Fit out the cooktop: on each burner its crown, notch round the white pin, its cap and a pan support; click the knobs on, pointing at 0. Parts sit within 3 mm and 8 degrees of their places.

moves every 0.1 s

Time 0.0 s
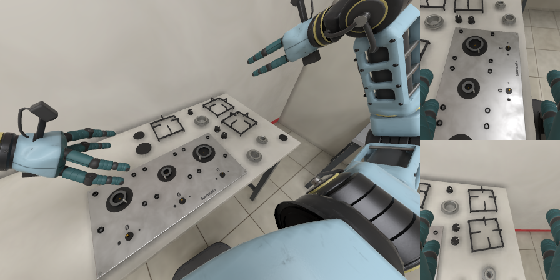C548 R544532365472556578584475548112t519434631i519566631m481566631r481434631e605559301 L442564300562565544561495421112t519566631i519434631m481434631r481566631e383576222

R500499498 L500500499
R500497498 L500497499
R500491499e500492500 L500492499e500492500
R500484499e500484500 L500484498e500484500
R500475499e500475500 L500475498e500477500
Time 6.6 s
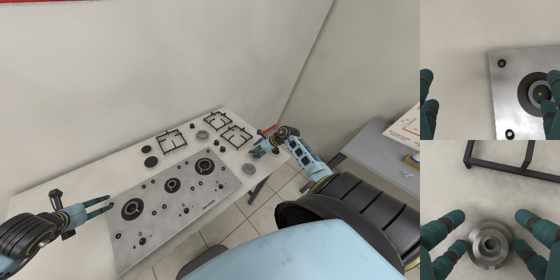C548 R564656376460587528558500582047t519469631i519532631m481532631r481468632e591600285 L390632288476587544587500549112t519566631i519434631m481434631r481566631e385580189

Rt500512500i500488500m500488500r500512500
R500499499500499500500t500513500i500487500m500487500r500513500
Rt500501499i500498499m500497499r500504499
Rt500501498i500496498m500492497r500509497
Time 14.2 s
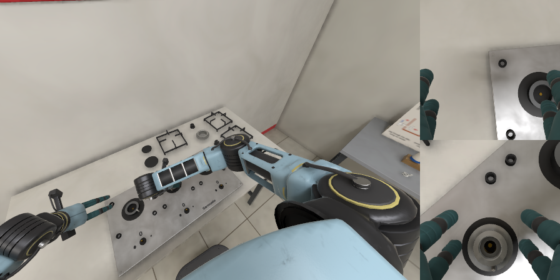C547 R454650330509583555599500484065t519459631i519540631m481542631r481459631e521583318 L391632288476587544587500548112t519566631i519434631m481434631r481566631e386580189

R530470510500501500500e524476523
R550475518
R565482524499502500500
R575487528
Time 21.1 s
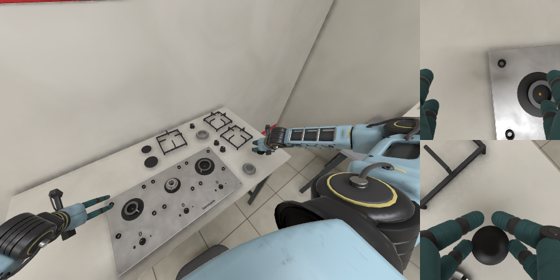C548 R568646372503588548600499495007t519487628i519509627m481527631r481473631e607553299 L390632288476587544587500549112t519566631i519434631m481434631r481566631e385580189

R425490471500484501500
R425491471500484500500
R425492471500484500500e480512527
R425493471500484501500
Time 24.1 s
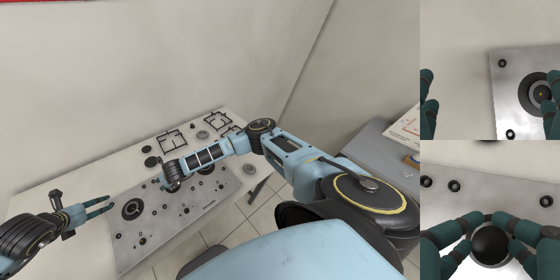C548 R451649329466588533570500571007t519487628i519509627m481527631r481473631e540577327 L390632288476587544587500549112t519566631i519434631m481434631r481566631e385580189

R502506500
R502507499
R501506499
R501504499
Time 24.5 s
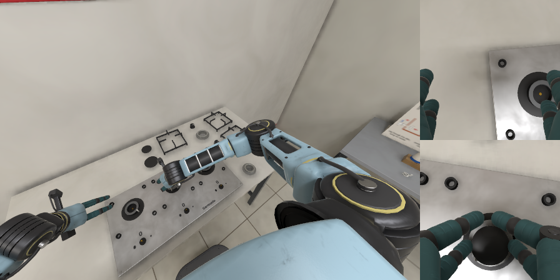C547 R451651329466588533570500571007t519487628i519509627m481527631r481473631e540578326 L390632288476587544587500549112t519566631i519434631m481434631r481566631e385580189

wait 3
Rt500499500i500501500
R501500500t500492503i500508503m500491498r500509498
Rt500479504i500523505m500505500r500494500
R501498500t500472503i500532504m500515500r500484500
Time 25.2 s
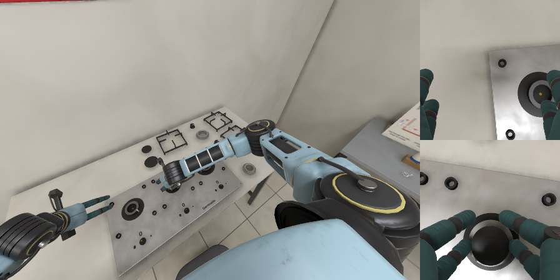C547 R451652329466588533570500571033t519473631i519522631m481530631r481471631e540578326 L390632288476587544587500549112t519566631i519434631m481434631r481566631e385580189

R501489499t500478501i500527502m500517500r500483500e499492503
R503478500
R513471507m500506500r500494500
R525470517500501499500
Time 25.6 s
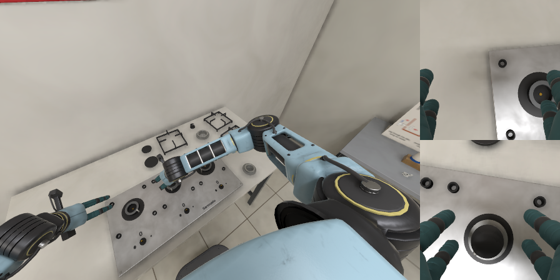C547 R453645330466588533571500571070t519456631i519543631m481544631r481456631e542574328 L391632288476587544587500548112t519566631i519434631m481434631r481566631e386580189

R542476528499501499500
R555482537498501498500
R564488544498501498500
R568491547498501497500
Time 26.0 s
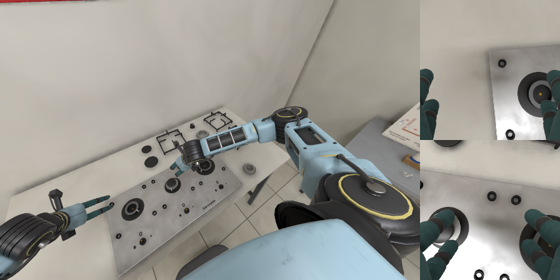C548 R471639342468589532571500570071t519456631i519543631m481544631r481456631e559568329 L390632288476587544587500548112t519566631i519434631m481434631r481566631e385580189

R569493548498501497500
R569495547498501497500
R569497547498502498500
R569498547498502498500
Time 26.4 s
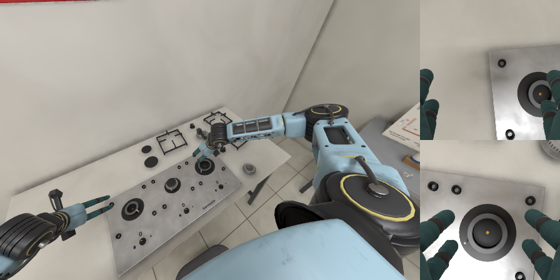C548 R494637358471591530572500569071t519456631i519543631m481544631r481456631e578562324 L390632288476587544587500548112t519566631i519434631m481434631r481566631e385580189

R569500547498502498500e535486482
R569501547498501497500
R569503547498501497500
R568504546498501497500
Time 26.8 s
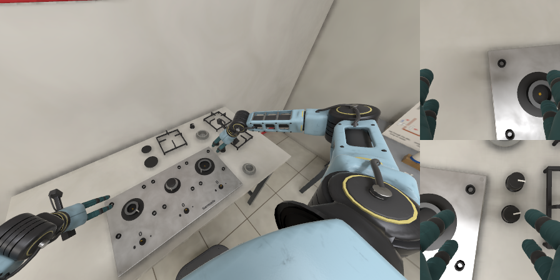C548 R517638375473592528573501568071t519456631i519544631m481544631r481456631e589558318 L390632288476587544587500548112t519566631i519434631m481434631r481566631e385580189

R568506546498502498500
R567507545498502498500
R564508543499501498500
R558507539499501498500
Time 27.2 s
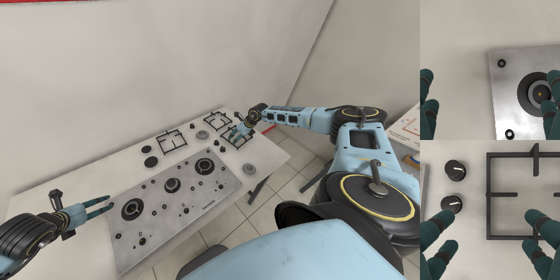C548 R540641390475593526574501567071t519456631i519544631m481544631r481456631e591558316 L390632288476587544587500548112t519566631i519434631m481434631r481566631e385580189

R546506531
R533504522500501498500
R518502511
hold
